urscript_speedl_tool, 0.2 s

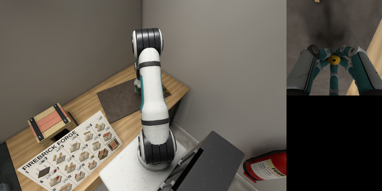R -17 818 672, 0 100 0, -27 1 -96, 20, tips 0 -18 146, 18 -6 146, 10 15 146, -11 14 146, -18 -6 145. Base. Camera 900, 0 80 61, 100 0 0

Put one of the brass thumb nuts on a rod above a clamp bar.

speedl(in_tool([-0.193, 0.131, -0.052, 0.01, 0.01, -0.46]), a=5)
rq_move(247)
set_thumb([0.000, 0.000, 0.000])
set_index([0.000, 0.000, 0.000])
set_middle([0.000, 0.000, 0.000])
set_ring([0.000, 0.000, 0.000])
set_little([0.000, 0.000, 0.000])
set_base([0.000, 0.000, 0.00])
